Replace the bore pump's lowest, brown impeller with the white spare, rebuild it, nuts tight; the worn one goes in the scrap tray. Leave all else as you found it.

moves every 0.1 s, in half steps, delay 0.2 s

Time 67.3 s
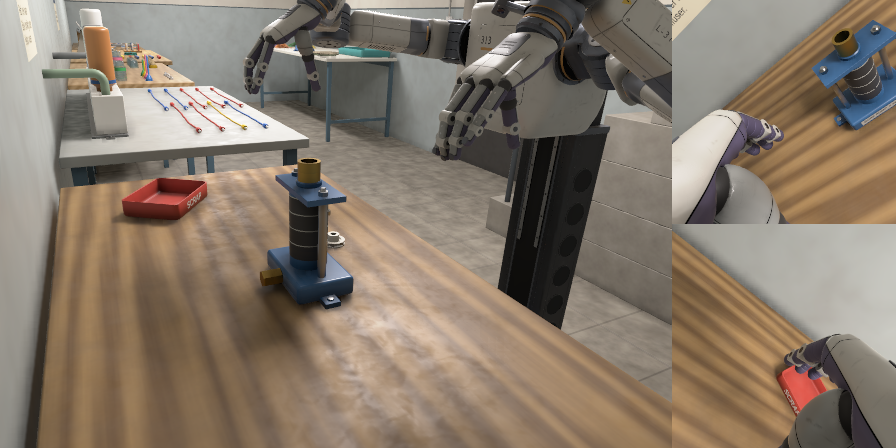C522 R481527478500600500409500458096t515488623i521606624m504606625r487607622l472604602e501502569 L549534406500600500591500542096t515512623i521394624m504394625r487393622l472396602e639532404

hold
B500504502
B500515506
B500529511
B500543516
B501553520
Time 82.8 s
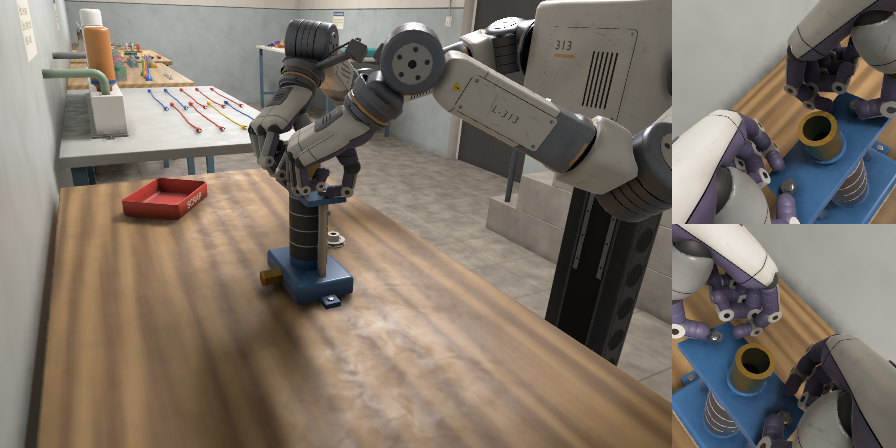C522 R487554431516598486435500424012t523527608i518564608m506543574r490540566l478539559e519538529 L497555411500598521600500499011t516472607i518436608m506457574r490460566l478461560e596539393

R545500480 L515500454
R536498472 L506498457
hold
Ri501495499
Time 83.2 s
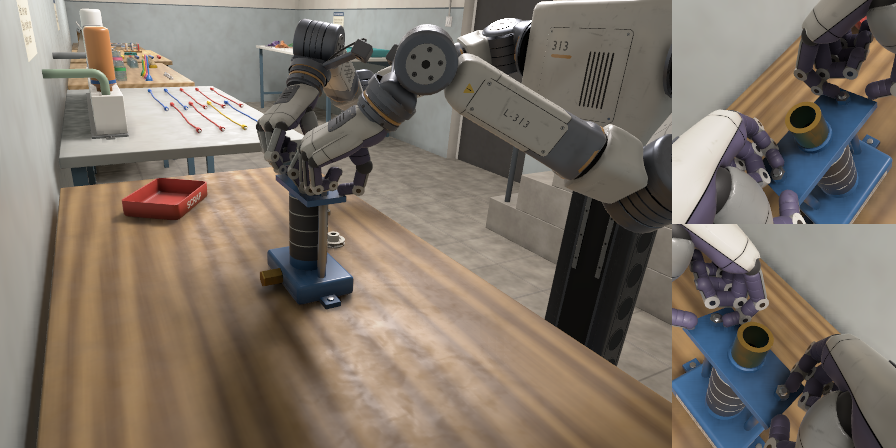C522 R490555434516598485434499425012t517529606i517569609m506543574r490540566l478539559e518539535 L501555409500598520600500499011t518471606i517433608m506457574r490460566l478461560e600542390

R501500503i500499500
hold
hold
hold
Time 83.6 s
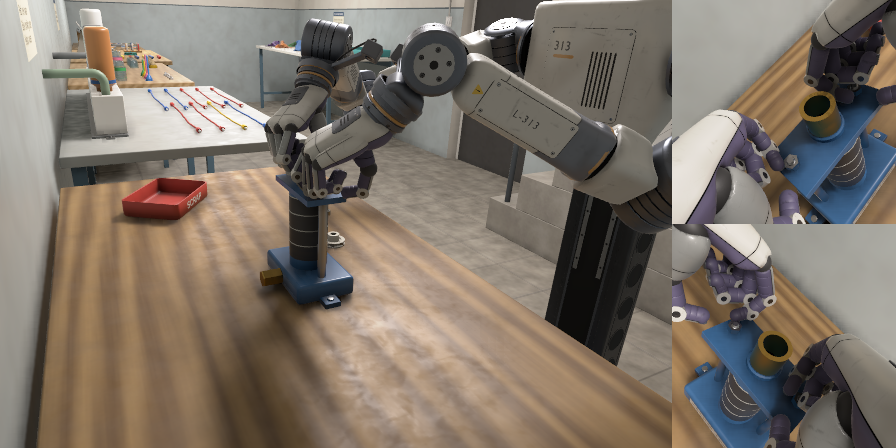C522 R493555433516598486435500424009t517529606i518564608m506543574r490540566l478539559e519539533 L502555407500598520600500499010t518471606i518436608m506457574r490460566l478461560e601542389

R501500498t501500500
hold
hold
hold
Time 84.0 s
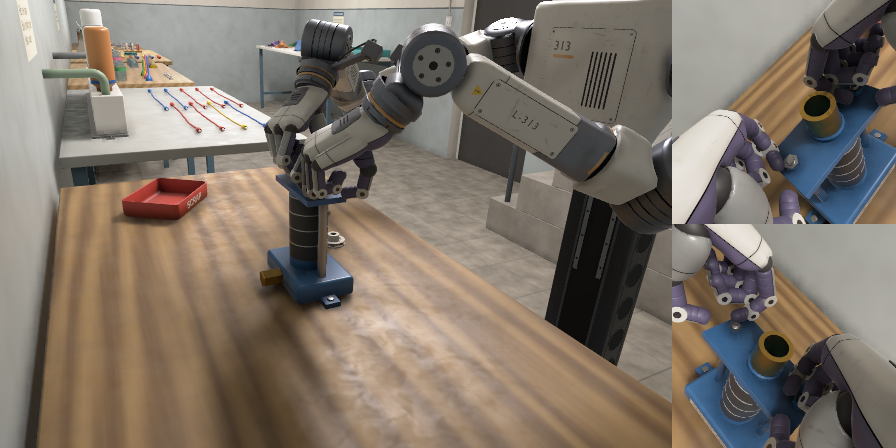C522 R493555433516598486435500424009t517530606i518564608m506543574r490540566l478539559e519539533 L502555406500598520600500499010t518471606i518436608m506457574r490460566l478461560e601542389

hold
R486500483 L478500501
R470500469 L456500505
R455500487 L461500525
R456500520 L488500543
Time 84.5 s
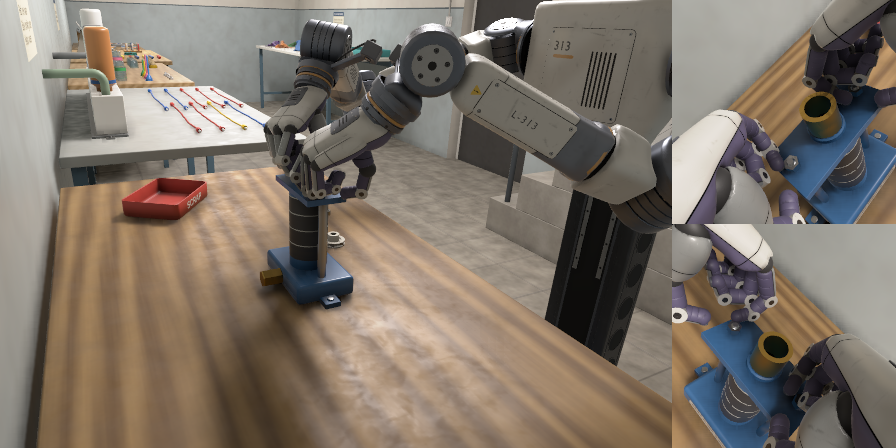C522 R492555432516598486435500424009t518530606i518564608m506543574r490540566l478539559e519539532 L501555406500598521600500499010t518471606i518436608m506457574r490460566l478461560e600541390

R483500545 L520500544
R507504549t495502499 L535502524e528520480
R527506523t493502499 L530504480
R542500479t498500500 L514500454
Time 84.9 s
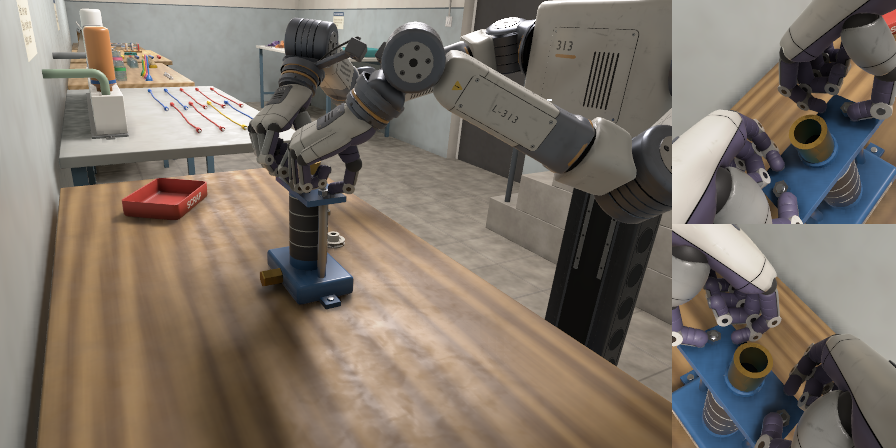C522 R487554432516598486435500424011t523528607i518564608m506543574r490540566l478539559e518538531 L498555412500598521600501499010t517471607i518436608m506457574r490460566l478461560e597541393

R522498455 L483500458
R493500456t501500500 L464500478
R462500486t501500500 L466498523
R456500522 L486500548
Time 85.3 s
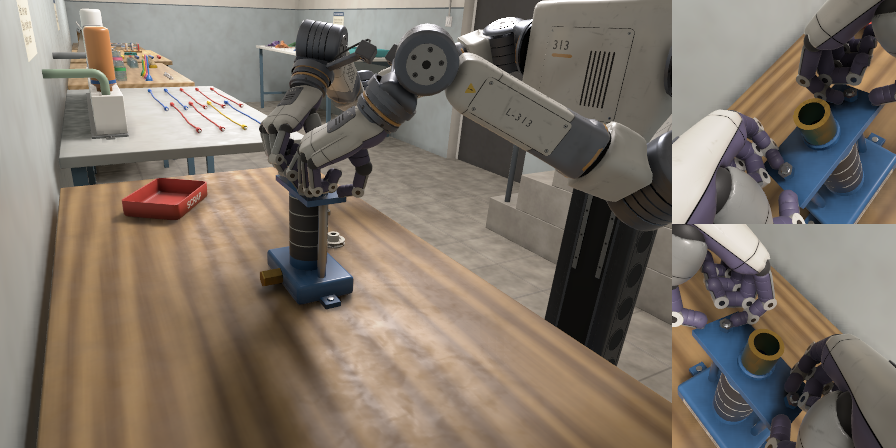C522 R491555432516598486435500424010t517529607i517566608m506543574r490540566l478539559e519539532 L500555407500598520600500499010t518471607i518435608m506457574r490460566l478461560e600541390

R481500544 L519500543
R507502549t496503499 L537502525
R531504518t496503499 L530504480
R542500479t499501500 L512500453
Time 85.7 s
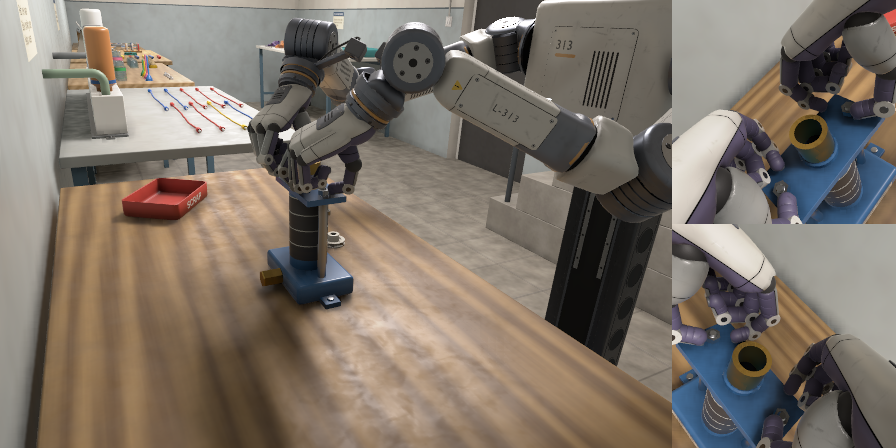C522 R486554432516598486435500424012t520527608i517565608m506543574r490540566l478539559e518538531 L498555412500598521600500499010t517471607i518436608m506457574r490460566l478461560e597540392

R520500454 L481498457
R494502454 L465500476
R462498486 L466500523
R456500522e494488513 L485500550
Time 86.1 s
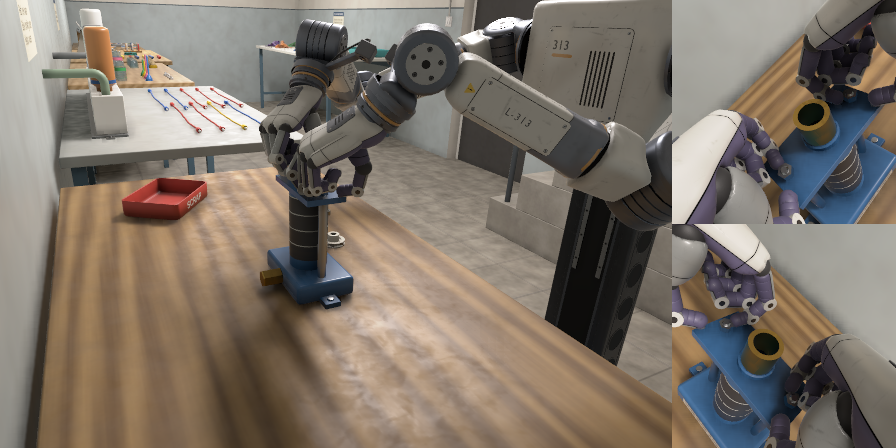C522 R491555432516598486435500424010t517530607i517566608m506543574r490540566l478539559e519539532 L500555407500598520600500499010t518471607i518435608m506457574r490460566l478461560e600541390

R480500546 L519500543
R507502549t495502498 L538500523
R531504518t496503498 L530504480
R542500479t499501499 L512500453
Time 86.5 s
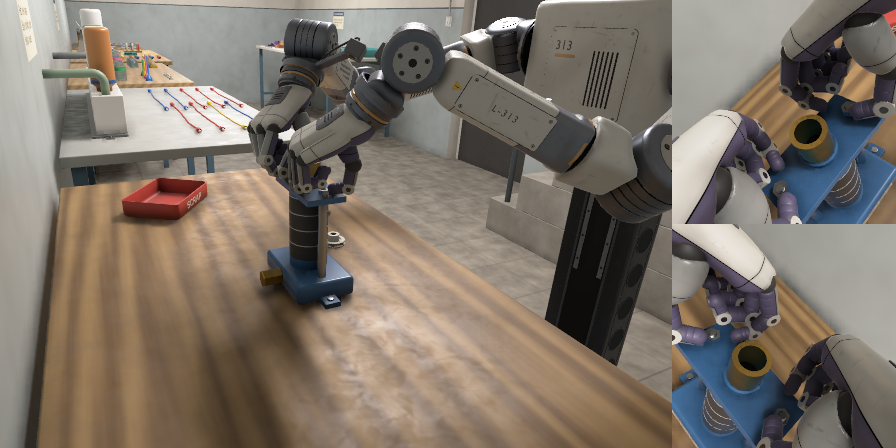C522 R486554432516598486435500424012t520527608i517565608m506543574r490540566l478539559e518537531 L498555412500598521600501499010t517471607i518436608m506457574r490460566l478461560e597540393

R520498454 L481498457
R494500454t501500501 L465500476
R462500486t501499500 L467500521
R456500522 L484500547
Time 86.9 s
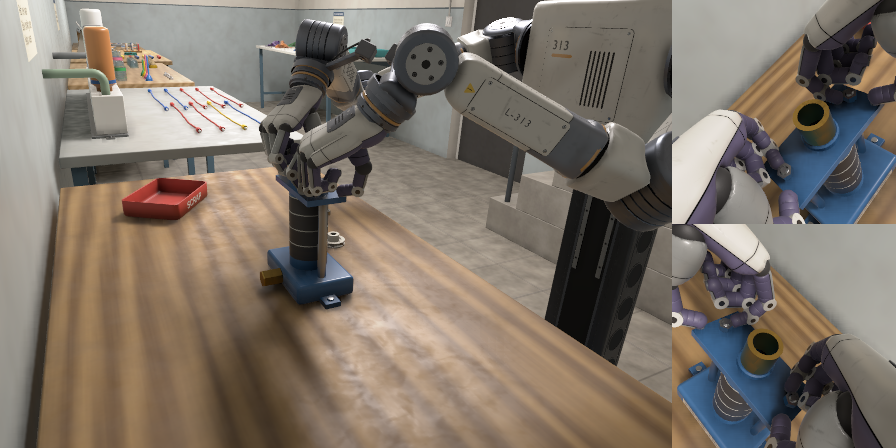C522 R491555432516598486435500424010t517530606i517566608m506543574r490540566l478539559e519539532 L500555407500598520600500499010t518471607i518435608m506457574r490460566l478461560e599541390

R481500544 L519500543
R508502547t495503499 L536498522
R531504518t496503499 L530502480
R542500479t499501500 L512500453
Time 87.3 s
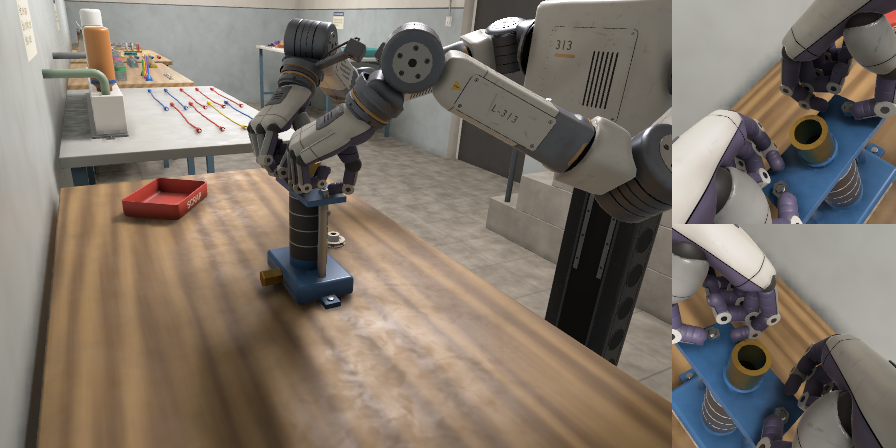C522 R486554432516598486435500424012t520527607i517565608m506543574r490540566l478539559e518538531 L498555412500598521600500499010t517471607i518436608m506457574r490460566l478461560e597540393

R519498456 L483500458
R494500454 L464502478
R462500486 L467500521
R456500522 L486500548
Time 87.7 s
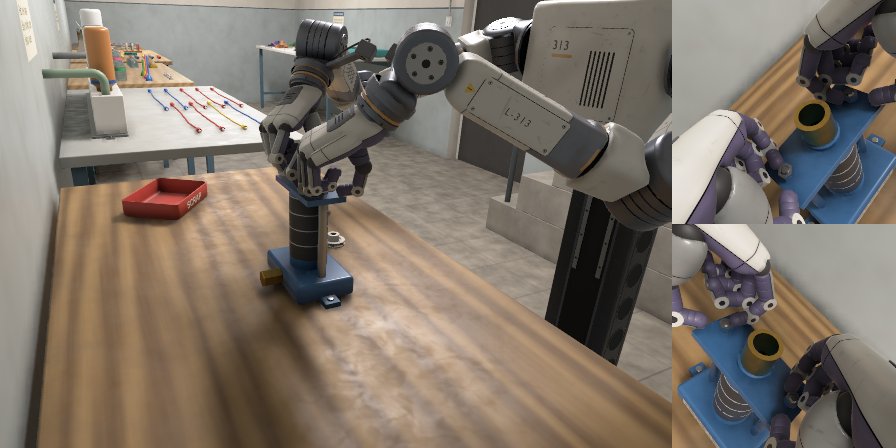C522 R491555432516598486435500424010t517530606i517566608m506543574r490540566l478539559e519539532 L500555407500598520600500499010t518471607i518435608m506457574r490460566l478461560e599541390

R480500546 L519500543e511514494
R508502547 L538498523
R532504516e500504526 L530502480
R545502482 L515500454
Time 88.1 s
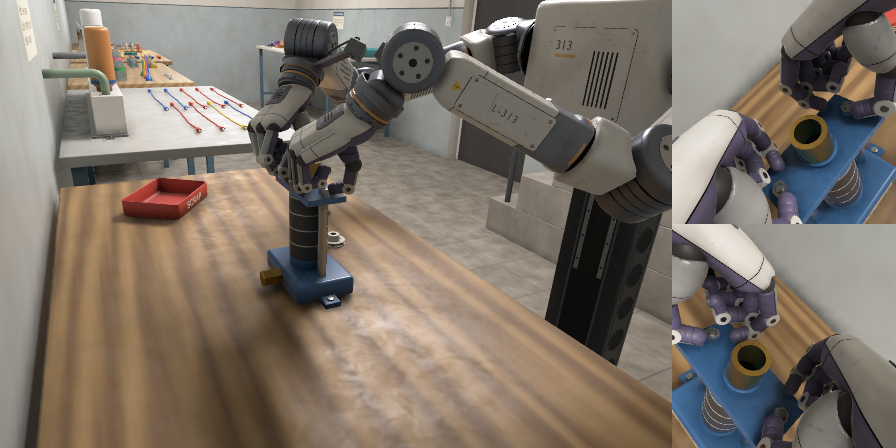C522 R486554432515598486435500424012t520527608i517565608m506543574r490540566l478539559e519538531 L498555412500598521600500499010t517471607i518436608m506457574r490460566l478461560e597540393

R533498473 L506500457
hold
R508498497i500496499
Ri500499500
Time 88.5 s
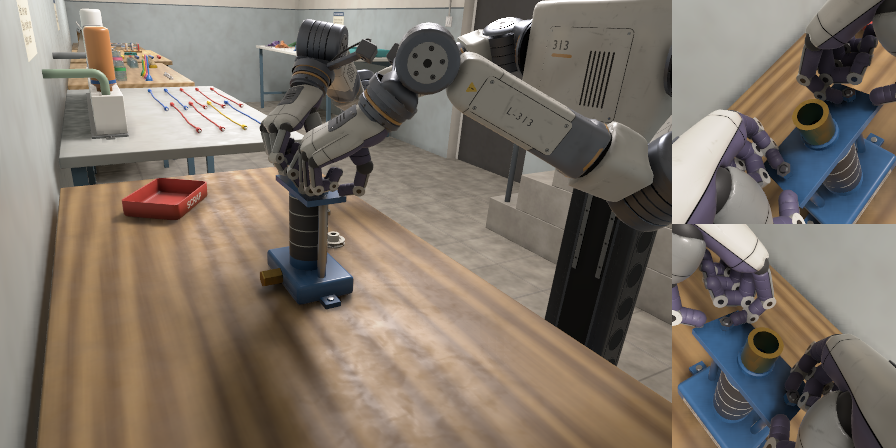C522 R492555433516598486435500424011t517529607i517567609m506543574r490540566l478539559e519539533 L501555407500598520600500499010t518471606i517434608m506457574r490460566l478461560e601541389

hold
hold
R486500481 L477500499
R470500469 L459500504
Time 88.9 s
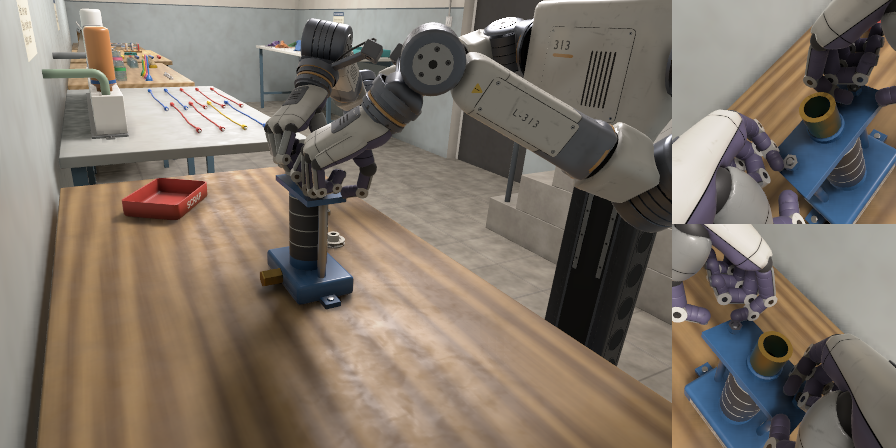C522 R493555433516598486435500424009t517530606i518564608m506543574r490540566l478539559e519539533 L502555406500598520600500499010t518471606i518436608m506457574r490460566l478461560e601541389

R455500487 L462500527
R456502520 L485502544
R481500544 L519498541
R505500548 L538500523
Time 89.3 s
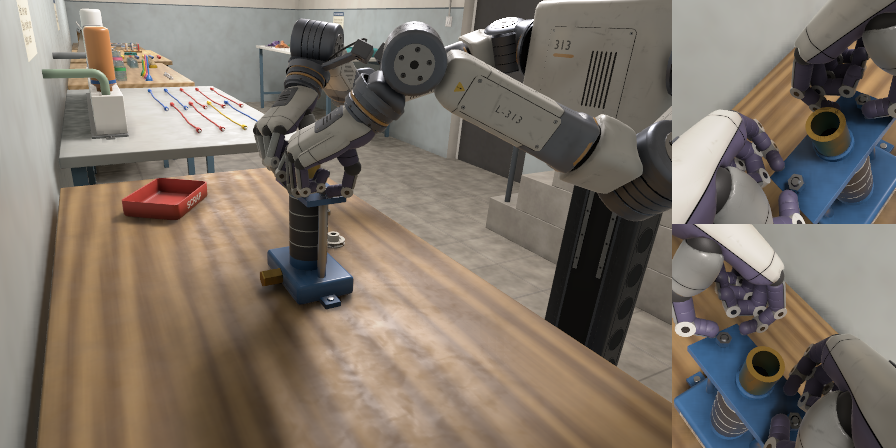C522 R488555429516598486435500424011t518528607i518564608m506543574r490540566l478539559e519537529 L497555408500598521600500499010t517471607i518436608m506457574r490460566l478461560e597538392

R529502519t496503498 L529504482
R542500479t500501500 L512502453
R522500455 L483498458
R494502454t501500500 L465500476
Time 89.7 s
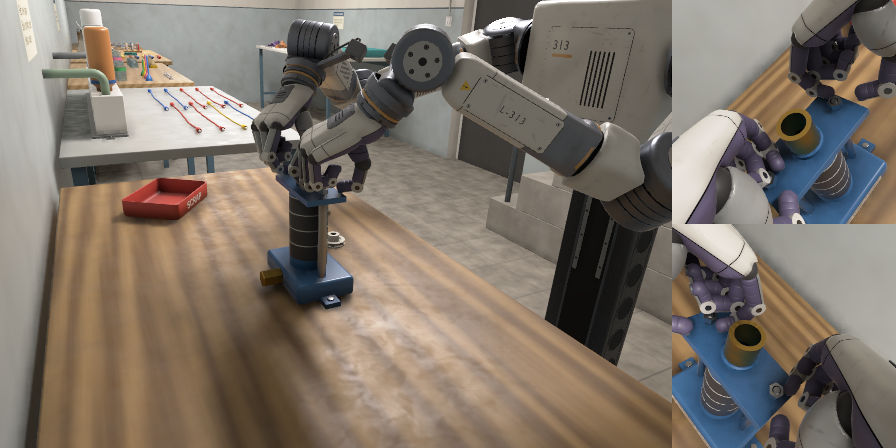C522 R488555436516598486435499424009t517529606i517564608m506543574r490540566l478539559e518539535 L501555412500598520600500499010t518471607i518436608m506457574r490460566l478461560e600542390

R462500486 L467498521
R456500522 L486500548
R480500546t499500500 L519500543
R508500547t495504498 L536500522
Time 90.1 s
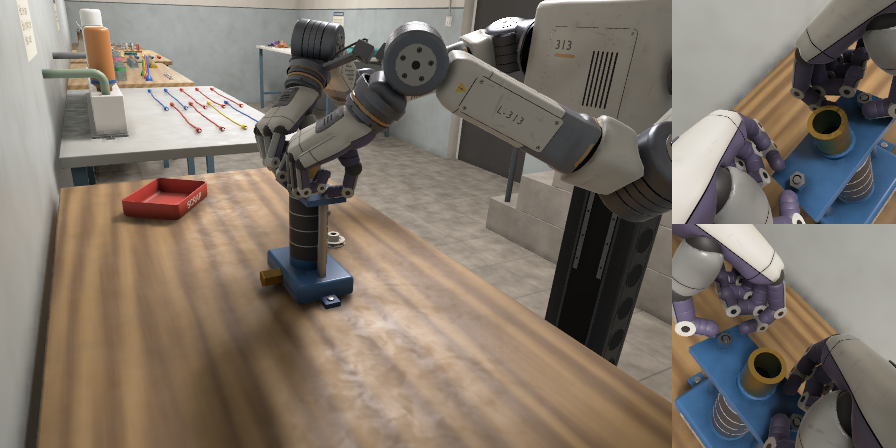C522 R488555429516598486435500424010t518529607i517565608m506543574r490540566l478539559e519538528 L497555407500598521600500499010t517471607i518436608m506457574r490460566l478461560e597539392

R532502516 L531504479
R542500479 L512500453
R519500456t501500500 L481500457
R494500454e498486460 L463500475
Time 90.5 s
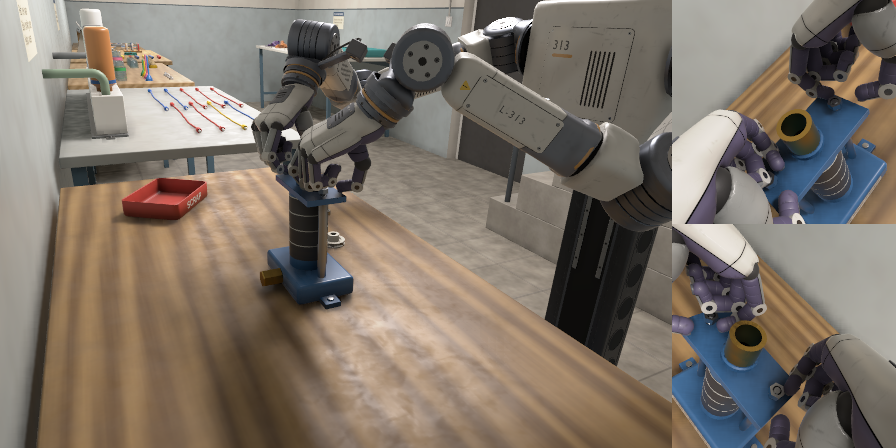C522 R488555436516598486435499424009t517530606i517565608m506543574r490540566l478539559e519539535 L501555412500598520600500499010t518471607i518435608m506457574r490460566l478461560e600542390

R463498484 L467498521
R456500522 L486498548
R480502546t499500500 L519500543
R507504549t494502499 L538502523
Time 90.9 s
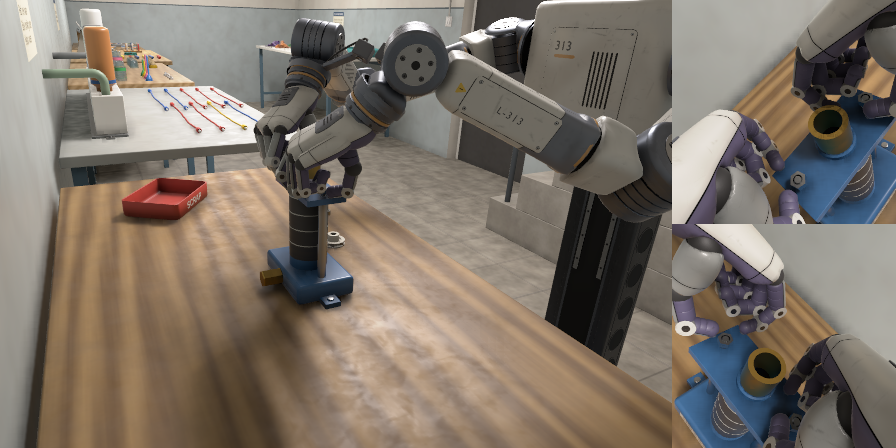C522 R488554428516598486435500424010t518529606i517565608m506543574r490540566l478539559e518537529 L497555407500598521600500499010t517471607i518435608m506457574r490460566l478461560e596539392

R529504519t494502499 L530502480
R542496479t499501500 L512496453
R522496455 L481496457
R493502456t501500500i501496498 L464504478
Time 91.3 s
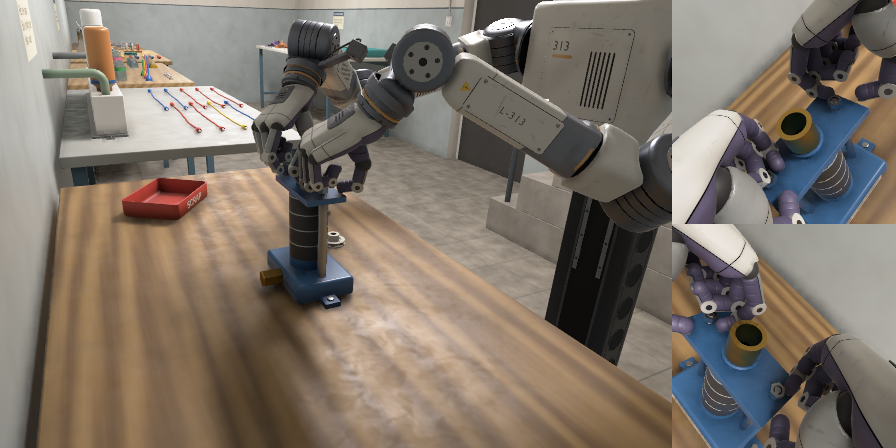C522 R488555436516598486435500424010t517529606i517565608m506543574r490540566l478539559e518539535 L501555412500598520600500499010t518471607i518435608m506457574r490460566l478461560e600543390

R462500486 L466500523e474480519
R454496521 L486496548
R481498544 L519496541
R507506549t495503499 L537504520
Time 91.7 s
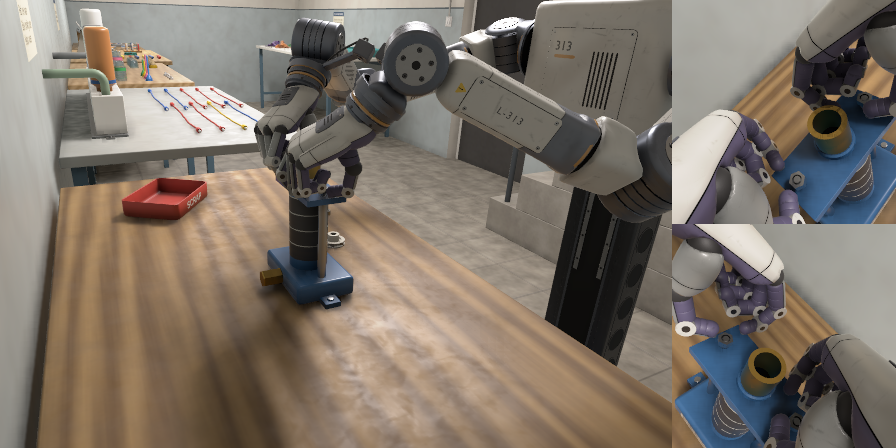C522 R488554429516598486435500424010t518529606i518564607m506543574r490540566l478539559e519537528 L497555408500598521600500499010t518471607i518436608m506457574r490460566l478461560e596539392

R534506517 L530506480
R542496479 L512496453
R520496454 L483496458
R490504457t501500500 L465504480
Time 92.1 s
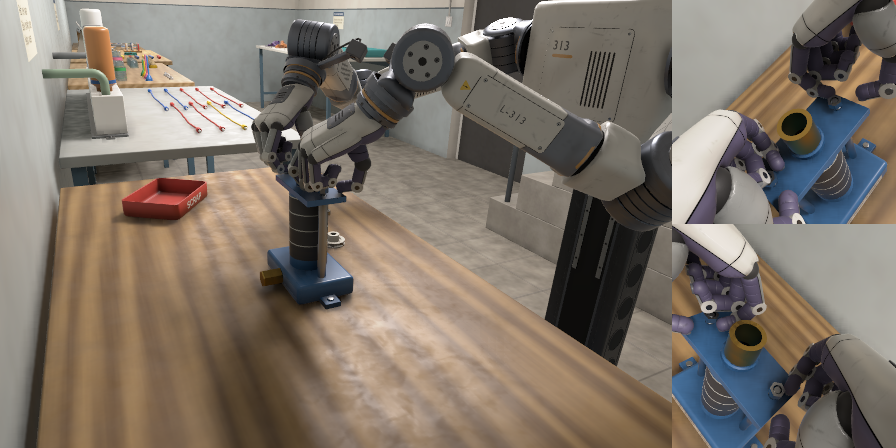C522 R488555436516598486435500424009t517529606i518564607m506543574r490540566l478539559e519539535 L501555412500598520600500499010t518471607i518435608m506457574r490460566l478461560e600542390

R462500488i500499500 L466500524
R454496521 L483496549
R474496535 L507496540
R493504532t495503498 L516502522
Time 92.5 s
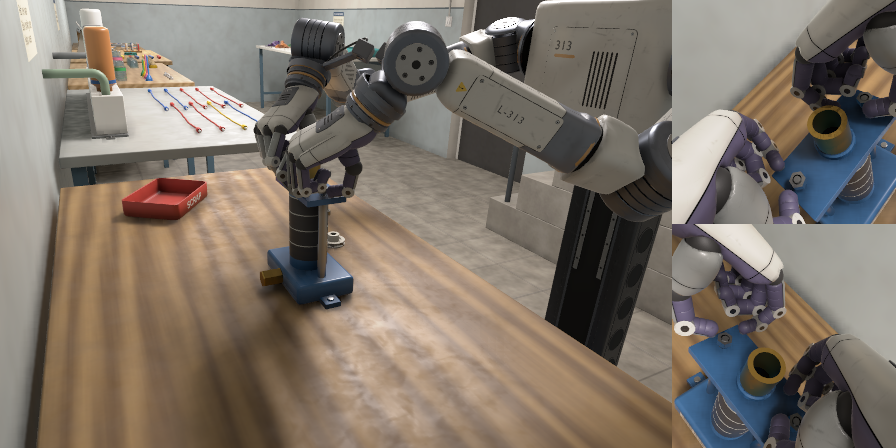C522 R488554429516598486435500424010t518529607i518564607m506543574r490540566l478539559e519538528 L497555408500598521600500499010t517471607i518436608m506457574r490460566l478461560e597538392

R511508509t496503498e499502517 L512510492
R522506490 L508506477
R519498486t501500500 L505498478
Rt501500500
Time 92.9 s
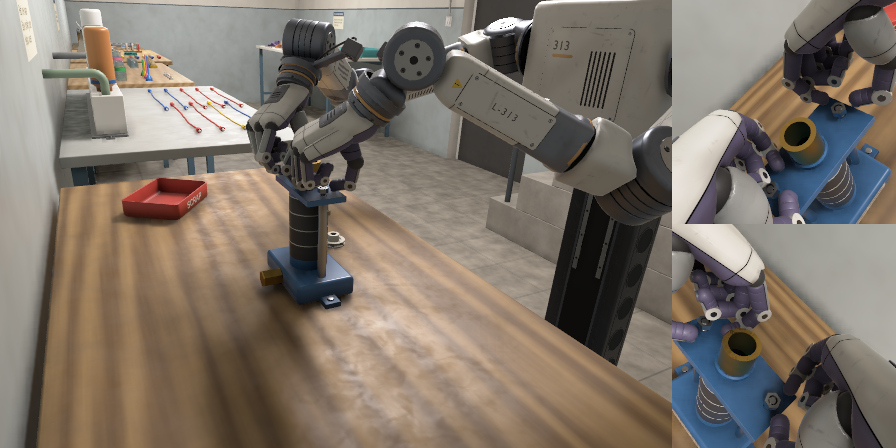C522 R486555434516598486435500424009t517529606i518564608m506543574r490540566l478539559e518538533 L498555412500598520600500499010t518471607i518436608m506457574r490460566l478461560e598541392

L498500499
hold
hold
hold
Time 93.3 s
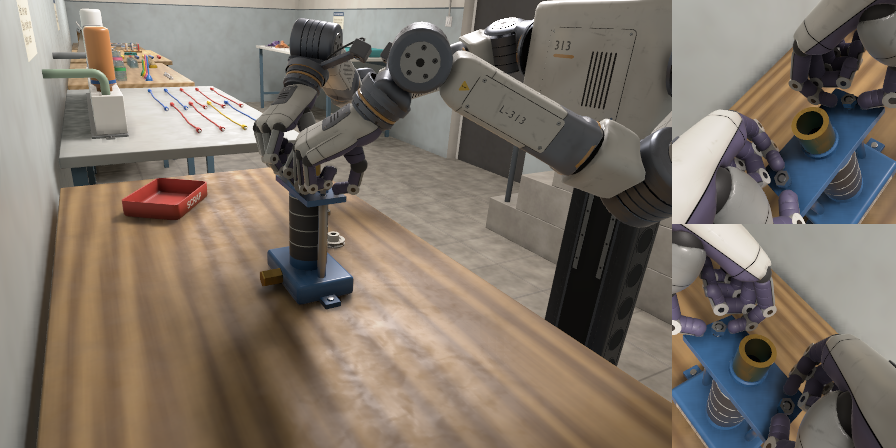C522 R488555432516598486435500424009t518530606i518564608m506543574r490540566l478539559e518538532 L499555410500598521600500499010t518471607i518436608m506457574r490460566l478461560e598540391

hold
R499498502
hold
hold
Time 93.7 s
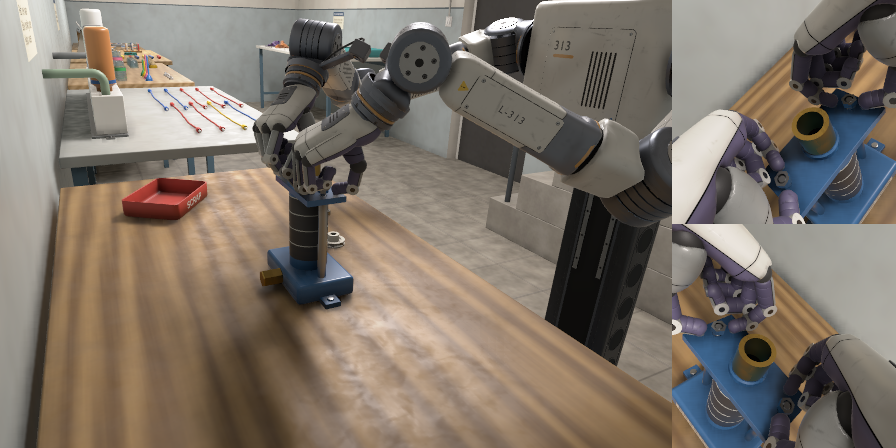C522 R488555432516598486435500424009t518530606i518564608m506543574r490540566l478539559e518538532 L499555410500598520600500499010t518471607i518436608m506457574r490460566l478461560e598540391

hold
R500500500500508500500 L500500500500506500500
R500502500500518500500 L500500500500514500500
R502502501500530500500 L498500499500522500500
R503502499500536500500 L498502499500530500500
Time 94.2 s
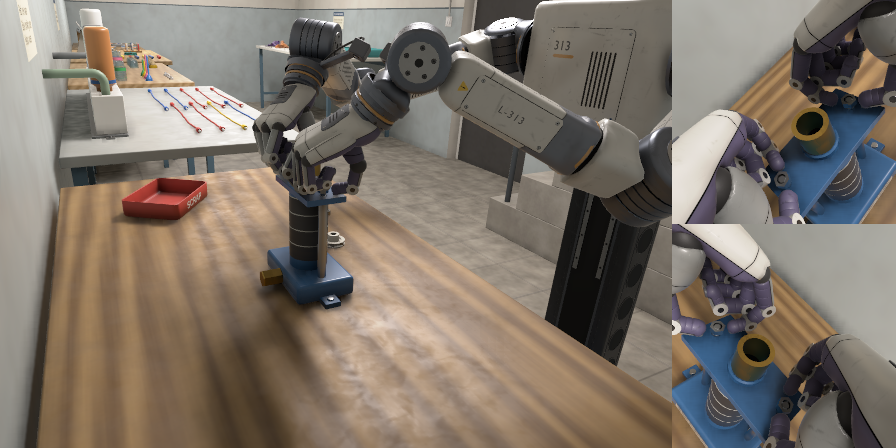C522 R488554433516598486434500425009t518530606i518564608m506543574r490540566l478539559e518538532 L499555410500598520600500498010t518471607i518436608m506457574r490460566l478461560e598540391

R500502500500538500500 L500502500500534500500
R500502500500536500500 L499502502502534501500
R500500500500528500500 L497500501500530500500
R500500500500518500500 L497500501500526500500
